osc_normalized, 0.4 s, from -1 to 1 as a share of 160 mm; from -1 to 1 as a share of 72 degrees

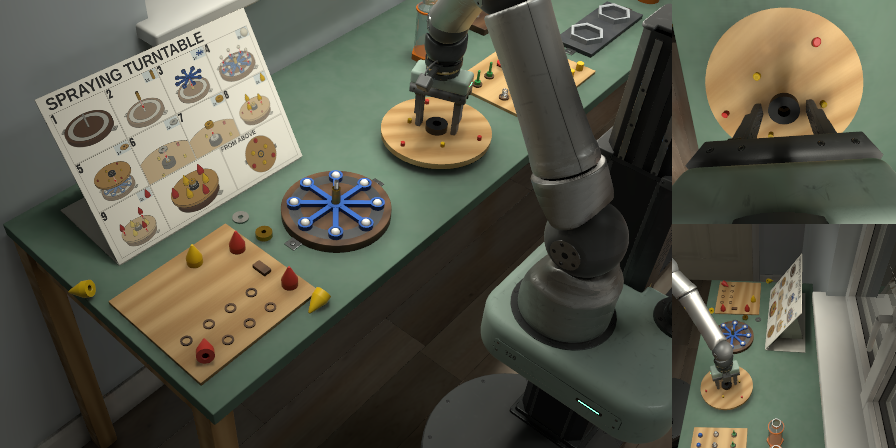R -180 -426 44, 0 1 -100, 32 -95 0, 62. Camera 882 282 978, -53 -49 -69, -68 73 1

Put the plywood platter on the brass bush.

[0.000, -0.001, -0.002, 0.000, 0.000, 0.000, 0.41]
